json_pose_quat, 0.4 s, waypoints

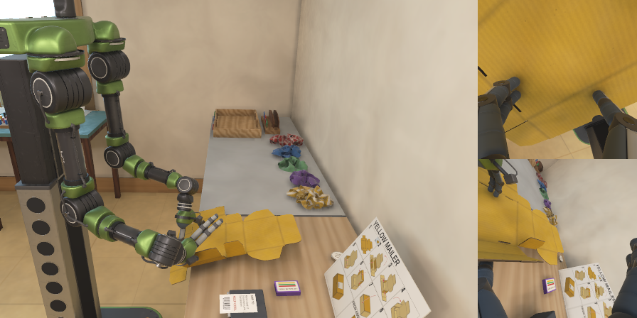R 487 -224 1020, 63 77 -12, 38 -17 91, 126, tips 0 -100 129, 12 102 129, -12 102 129. L 417 23 838, 31 0 -95, -57 -80 -19, 112, tips 0 65 146, 12 -64 146, -12 -65 146. Base. Camera 535 -1234 1739, 4 92 -39, 100 -3 3
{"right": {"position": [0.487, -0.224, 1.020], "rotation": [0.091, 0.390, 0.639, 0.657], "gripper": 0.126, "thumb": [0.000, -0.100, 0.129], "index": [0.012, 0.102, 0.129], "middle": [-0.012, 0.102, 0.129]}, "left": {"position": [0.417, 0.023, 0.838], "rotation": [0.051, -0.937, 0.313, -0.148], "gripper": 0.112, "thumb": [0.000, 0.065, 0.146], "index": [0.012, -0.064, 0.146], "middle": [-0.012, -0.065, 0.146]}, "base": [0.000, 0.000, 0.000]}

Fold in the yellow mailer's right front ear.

{"right": {"position": [0.433, -0.179, 1.032], "rotation": [0.088, 0.391, 0.636, 0.659], "thumb": [0.000, -0.104, 0.126], "index": [0.012, 0.102, 0.128], "middle": [-0.012, 0.102, 0.128]}, "left": {"position": [0.419, 0.024, 0.835], "rotation": [0.053, -0.936, 0.313, -0.150], "gripper": 0.098, "thumb": [0.000, 0.061, 0.146], "middle": [-0.012, -0.062, 0.147]}}
